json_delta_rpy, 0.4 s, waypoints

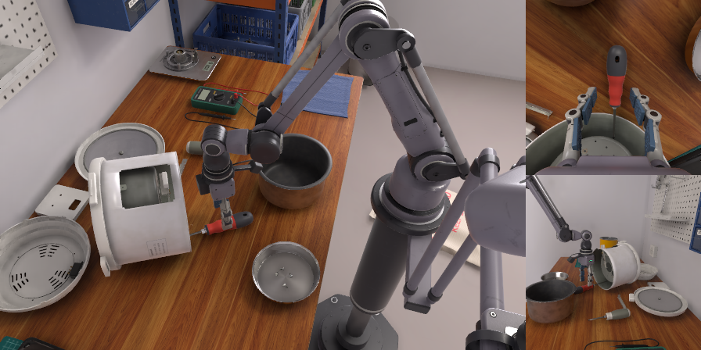R 413 87 61, 0 1 -100, -60 80 0, 57. Camera 162 634 868, 18 -64 -75, -96 -27 0

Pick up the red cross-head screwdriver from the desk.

{"arm": {"position": {"x": -4.4, "y": 3.9, "z": -38.4}, "rotation": {"roll": -0.1, "pitch": 0.2, "yaw": -0.8}, "grip": 0.50}}
